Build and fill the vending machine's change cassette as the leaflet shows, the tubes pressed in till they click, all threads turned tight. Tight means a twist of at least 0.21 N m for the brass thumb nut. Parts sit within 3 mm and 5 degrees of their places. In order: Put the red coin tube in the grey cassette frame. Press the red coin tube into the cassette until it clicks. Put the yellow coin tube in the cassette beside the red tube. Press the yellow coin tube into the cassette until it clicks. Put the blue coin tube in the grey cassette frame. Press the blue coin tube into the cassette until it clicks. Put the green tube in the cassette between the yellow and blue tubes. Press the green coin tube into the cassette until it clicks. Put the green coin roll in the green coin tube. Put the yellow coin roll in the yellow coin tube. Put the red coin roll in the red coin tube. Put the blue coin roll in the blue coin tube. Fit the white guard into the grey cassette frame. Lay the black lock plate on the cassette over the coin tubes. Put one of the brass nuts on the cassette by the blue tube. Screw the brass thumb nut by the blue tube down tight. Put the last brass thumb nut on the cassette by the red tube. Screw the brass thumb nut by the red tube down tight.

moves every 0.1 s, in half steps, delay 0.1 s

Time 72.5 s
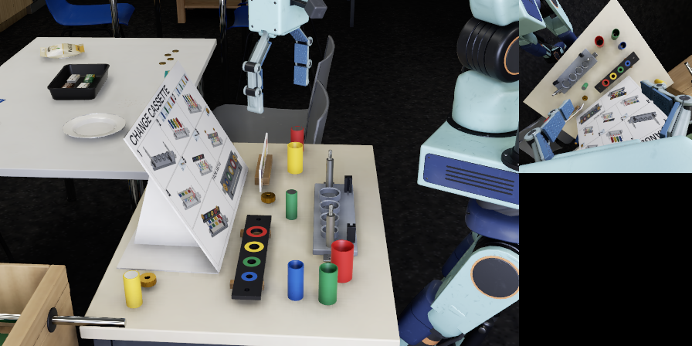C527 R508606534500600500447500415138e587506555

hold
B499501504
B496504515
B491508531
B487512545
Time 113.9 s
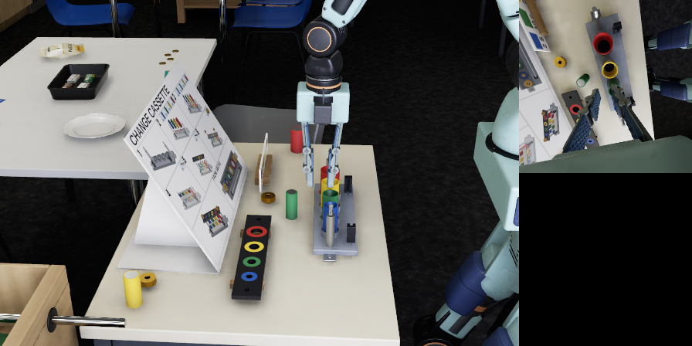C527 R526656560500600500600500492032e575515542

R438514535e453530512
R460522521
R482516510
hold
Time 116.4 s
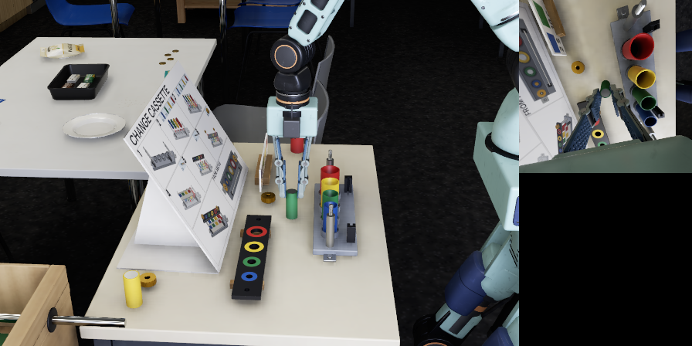C527 R514666567500600500600500492023e561524546

R505416498
R524420487
R545434472
R564462461
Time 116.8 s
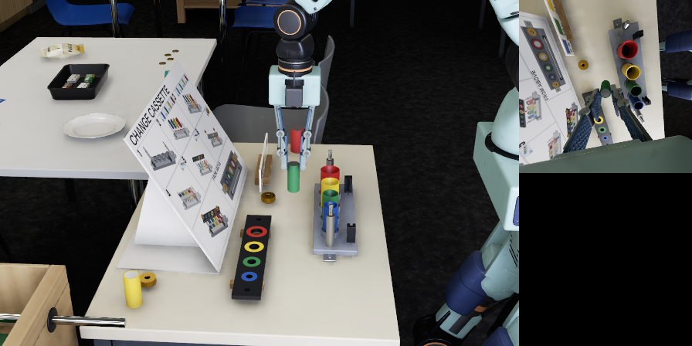C527 R516649566500600500600500492023e573515543

R571486460
R560498466
R542500475
R521500488
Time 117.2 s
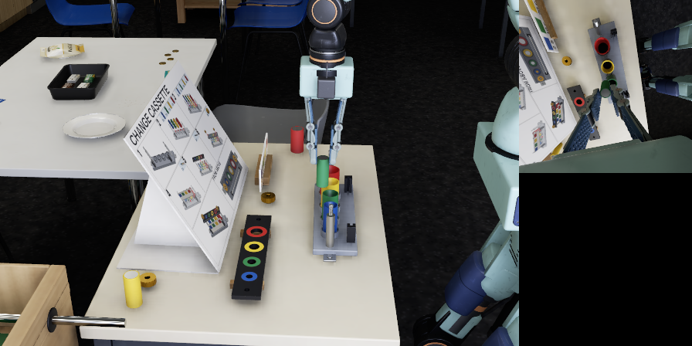C527 R529644559500600501600501492023e587509540

hold
hold
hold
hold
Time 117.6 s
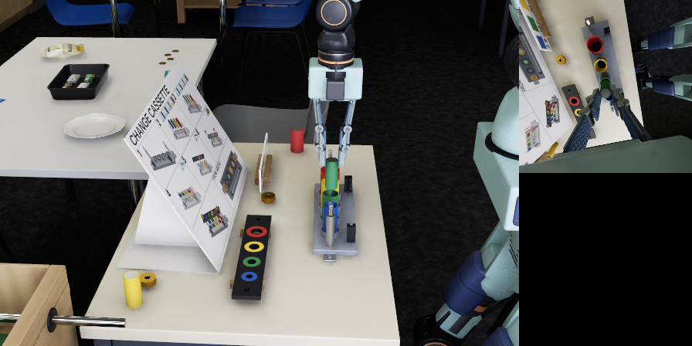C527 R533644557500600500600500492023e589508539

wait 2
R500510500
R500522500
R500528500
R500530500499500502500
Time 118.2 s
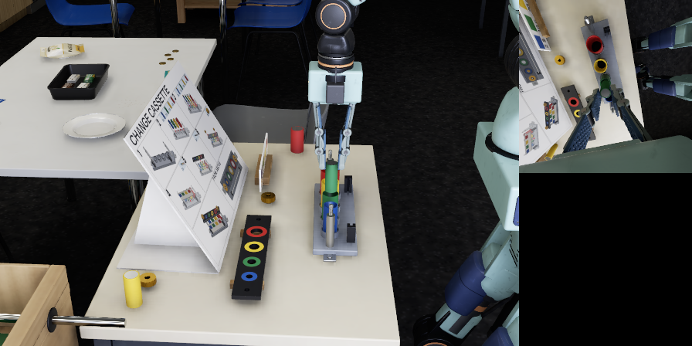C527 R533647557500600500600500492023e587509540

R501538498
R500546500
R500544500
R500534500e468516499
